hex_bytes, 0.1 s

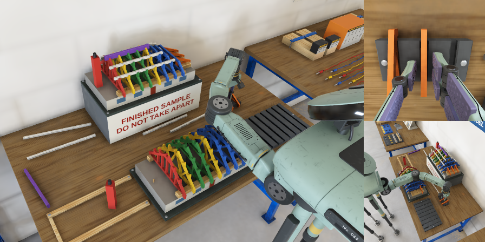R 300 1017 1276, 0 100 0, -82 0 -57, 24. Base. Camera 1062, 5 68 73, 100 -7 0

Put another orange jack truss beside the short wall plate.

7FE8017FA800800800FFF800800800
